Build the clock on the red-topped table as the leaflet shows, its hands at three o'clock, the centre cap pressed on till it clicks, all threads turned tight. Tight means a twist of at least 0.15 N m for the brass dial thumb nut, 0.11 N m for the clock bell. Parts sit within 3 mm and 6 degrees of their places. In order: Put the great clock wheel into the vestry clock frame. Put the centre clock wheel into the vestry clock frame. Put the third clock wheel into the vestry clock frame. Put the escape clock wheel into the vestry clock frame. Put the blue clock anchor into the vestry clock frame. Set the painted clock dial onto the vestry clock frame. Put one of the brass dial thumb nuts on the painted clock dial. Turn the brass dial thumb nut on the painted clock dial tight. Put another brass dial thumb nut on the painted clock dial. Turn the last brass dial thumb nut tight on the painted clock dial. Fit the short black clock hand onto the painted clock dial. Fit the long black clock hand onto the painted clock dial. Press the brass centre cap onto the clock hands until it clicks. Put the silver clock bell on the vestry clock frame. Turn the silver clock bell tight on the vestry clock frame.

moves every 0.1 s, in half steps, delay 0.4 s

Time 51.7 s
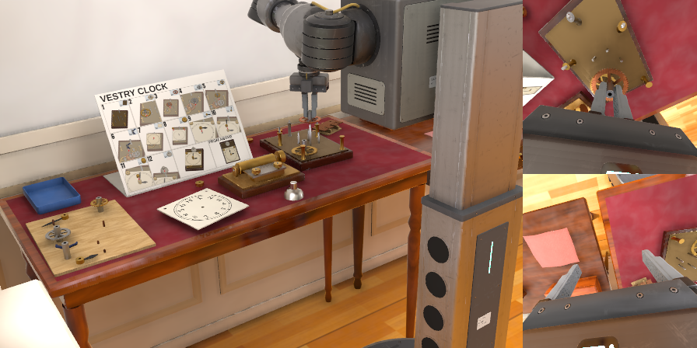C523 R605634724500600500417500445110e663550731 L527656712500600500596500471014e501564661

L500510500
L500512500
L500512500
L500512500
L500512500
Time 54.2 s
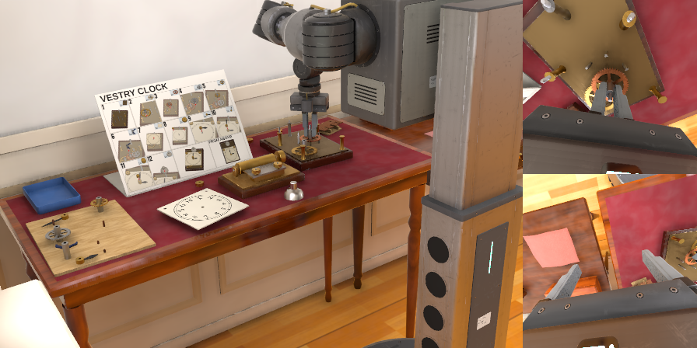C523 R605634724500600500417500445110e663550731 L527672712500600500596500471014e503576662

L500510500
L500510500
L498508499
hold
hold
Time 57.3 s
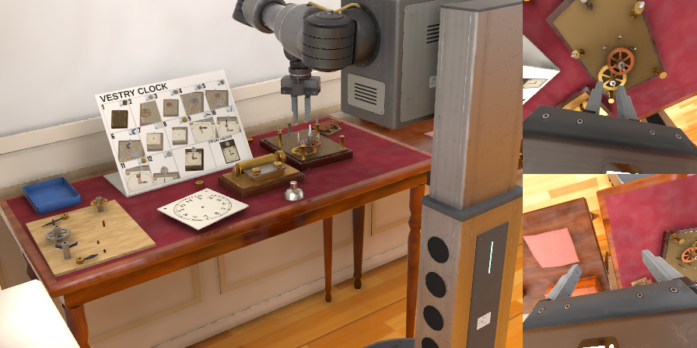C523 R605634724500600500417500445110e663550731 L517655703499600500596500471025e484562654

L442498449
L460500465500500500500
L477500480
L491500491
hold
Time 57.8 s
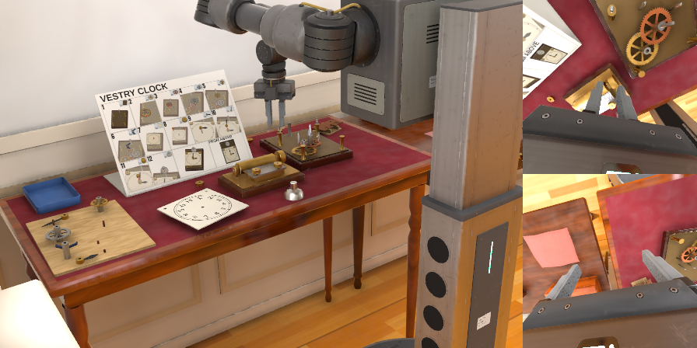C523 R605634724500600500417500445110e663550731 L498653686500600500596500471025e464560640

hold
hold
hold
B507500499
B521500498
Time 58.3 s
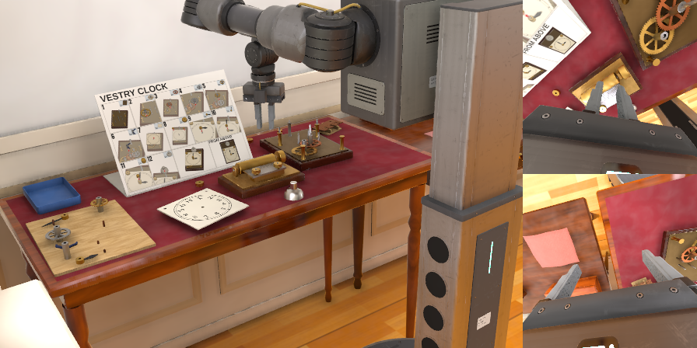C523 R605634724500600500417500445110e663550731 L493653682500600500596500471025e461560637

B536500497
B546500496
B547500495
B541500495
B528500497
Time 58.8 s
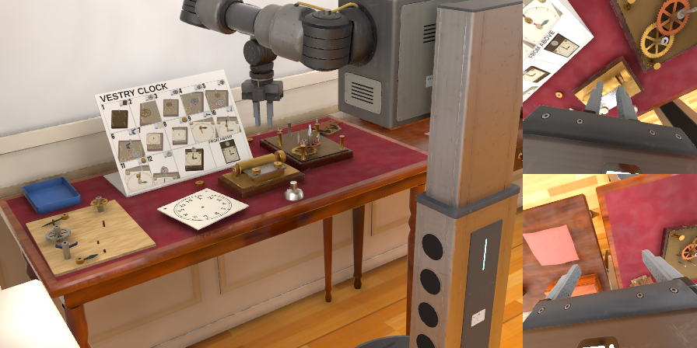C523 R602633730500600501416500445110e659550738 L490652689499600501596501471025e456560645

B513500499
hold
hold
hold
hold
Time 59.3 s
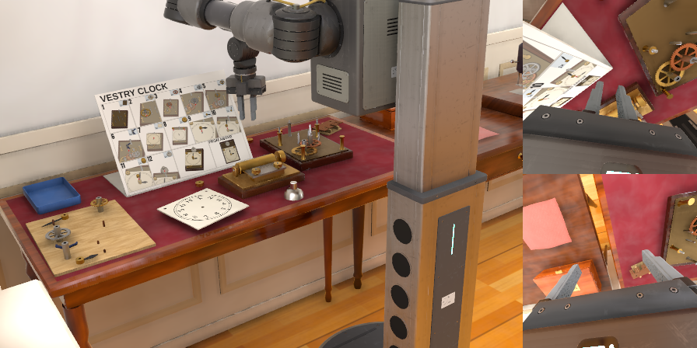C523 R592635747500600499416500446110e651550752 L480654708500600499595500470025e447560662

hold
hold
hold
L493498488500500500508
L478500476500498500500
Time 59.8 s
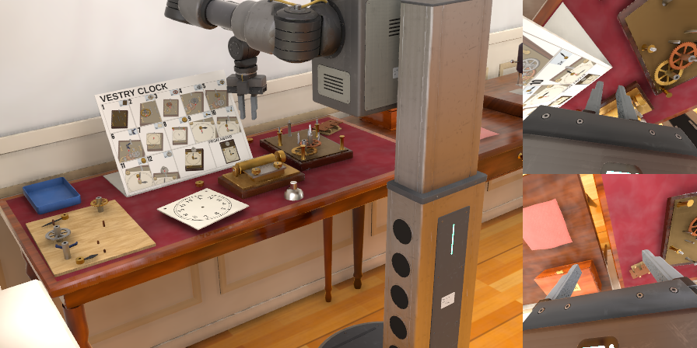C523 R593634746500600500416500446110e651550752 L480654707500600500595500470025e447560662

L458502458500496500500
L440500439500494500500
L426500423500494500500
L421500414500494500500
L419500413500492500500
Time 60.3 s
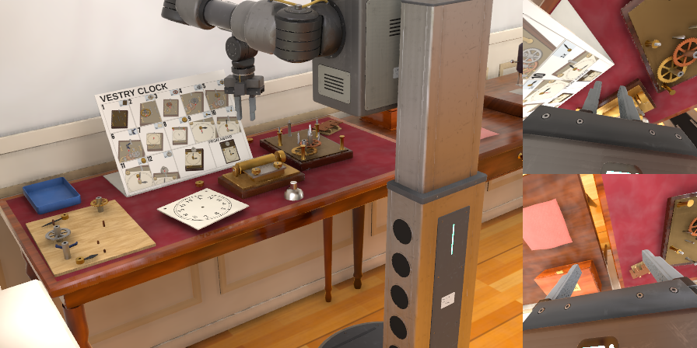C523 R593634746500600500416500446110e651550752 L478653703500600500596500471033e445560659

L419500413500492500500e447496397
L418502415500492500500e456496397
L417502412498494499500e460498393
L419502413498494499500e468502394
L419502413500492500500
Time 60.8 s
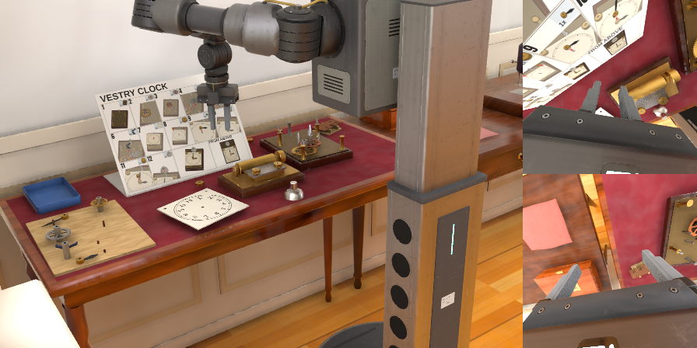C523 R593634746500600500416500446110e651550752 L458653683500600501597500476033e430560639

L421504414500492500500
L418504415500492500500
L418504415499494502500
L419504413499494502500
L419504413500492500500e505504410
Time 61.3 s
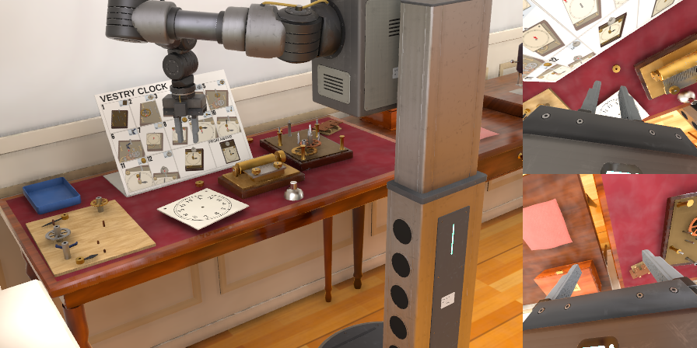C523 R593634746500600500416500446110e651550752 L435654659500600501599500483033e419561605

L419506413500492500500e509506420
L420506416499494502500
L419508413499494502500
L420508416500492500500
L418508415500492500500
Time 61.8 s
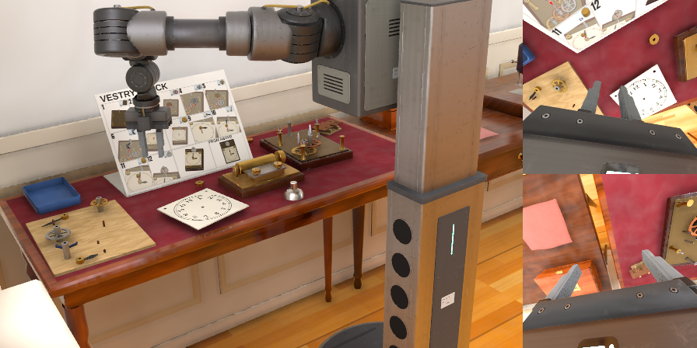C523 R593634746500600500416500446110e651550752 L414655637500600501599500490033e420563580

L420510416499492502500
L419514413499492502500
L420516416499494502500
L420518416499494502500
L420522416497492501500
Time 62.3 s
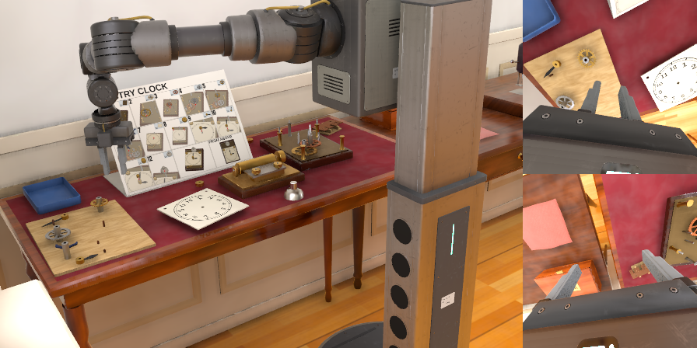C523 R593634746500600500416500446110e651550752 L393658614500600501600500496033e423567566

L423528420499492502500
L435534436499494502500
L450538450
L473538474
L489532490
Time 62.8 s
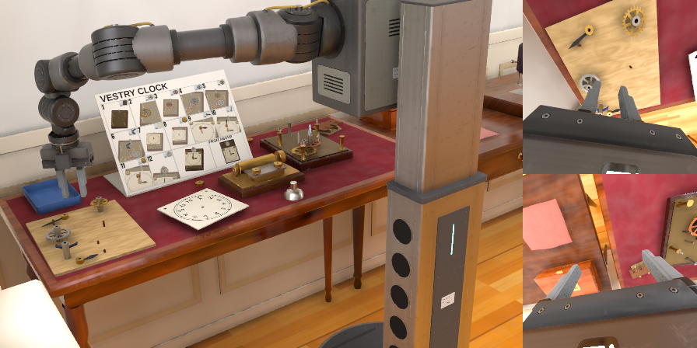C523 R593634746500600500416500446110e651550752 L375662595501600500600499502033e423569565

L497520501
L499506502
hold
hold
hold
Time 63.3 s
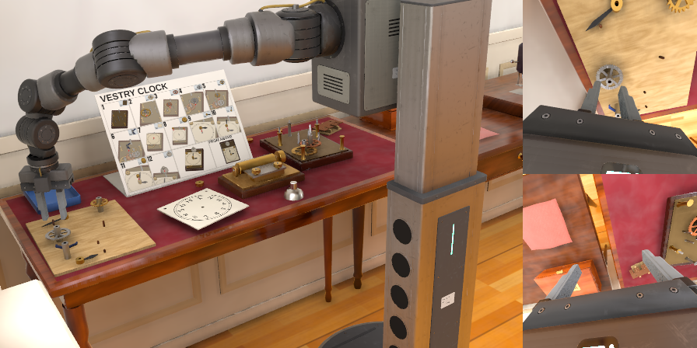C523 R593634746500600500416500446110e651550752 L366671586500600500600500504033e421574572

L500508500
L500518500
L500530500
L499538502
L499536502
L500526500
hold
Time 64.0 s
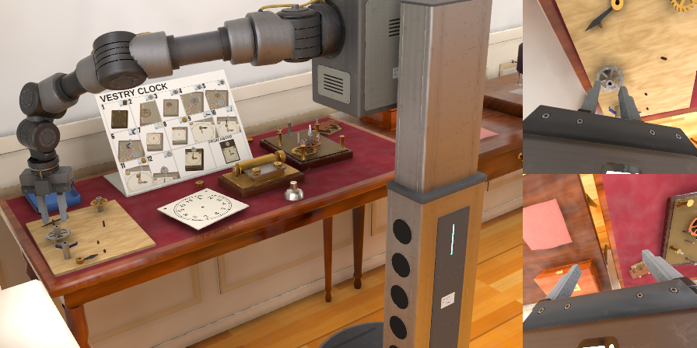C523 R593634746500600500416500446110e651550752 L366673586500600500600500504033e421575573

L502504501
hold
L501500498500498500467
hold
hold
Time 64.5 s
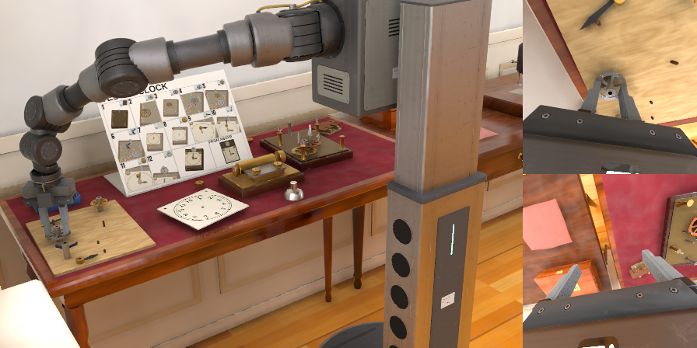C523 R593634746500600500416500446110e651550752 L366680586500600500600500504033e421580576

hold
hold
hold
hold
hold
hold
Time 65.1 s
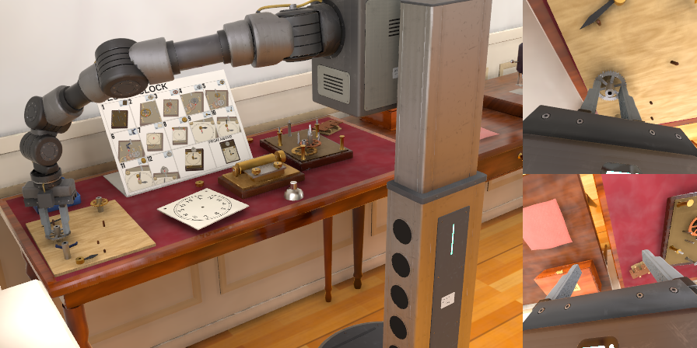C523 R593634746500600500416500446110e651550752 L366680586500600500600500505033e421580576

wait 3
L499486502
L501472503
L505452504
L512438508
L531430523
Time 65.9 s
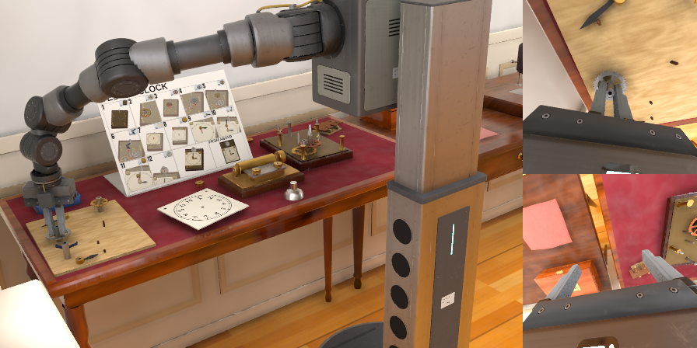C523 R593634746500600500416500446110e651550752 L366680586500600500600500504014e421579576

L552434540
L569442555
L579452562
L585462569
L588470570
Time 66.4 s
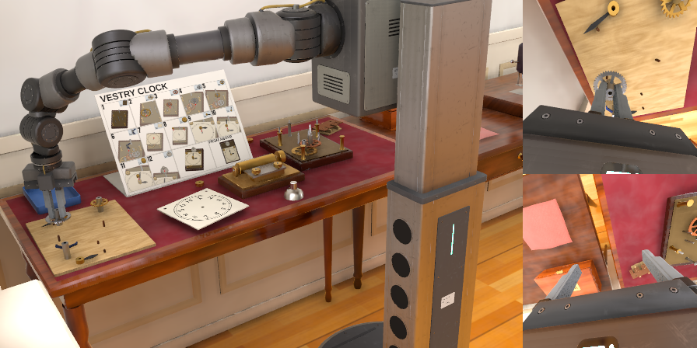C523 R593634746500600500416500446110e651550752 L370667589499600500600501504014e423571566

L589476573
L590478571
L590482571
L593484575
L593488575
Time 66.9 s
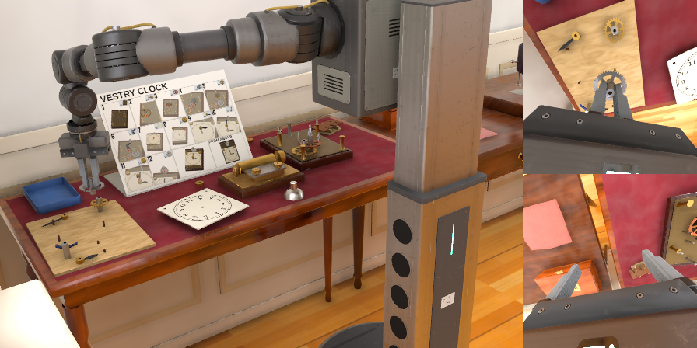C523 R593634746500600500416500446110e651550752 L391656606499600500600501504014e425569559

L593490575e483484554
L592490572e484474567
L592490572e484472576
L594492573e487470589
L594494573e491468600
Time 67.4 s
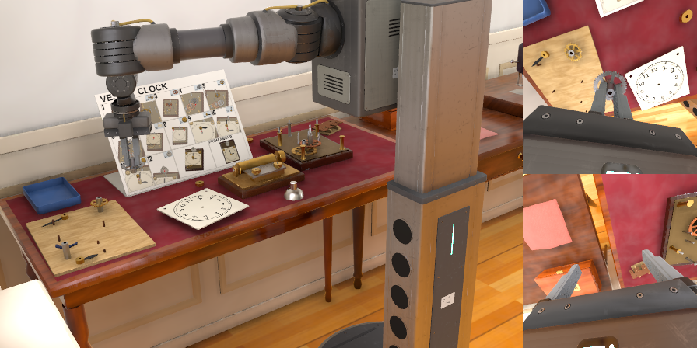C523 R593634746500600500416500446110e651550752 L413651624499600500600501504014e422567569

L593492575e494468606
L592494572e501476611
L591496569e508484614
L590496571e514486615
L589496573e522488617
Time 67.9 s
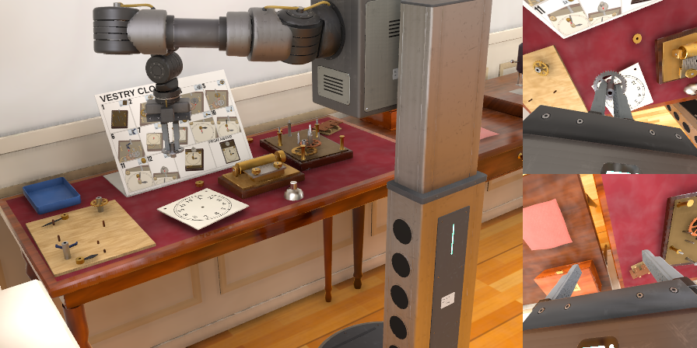C523 R593634746500600500416500446110e651550752 L436649643499600500600501504014e419559592

L592496572e531490618
L590496571e539492615
L590496571e547490613
L590498571501500498500e554494607
L590498571e563500605
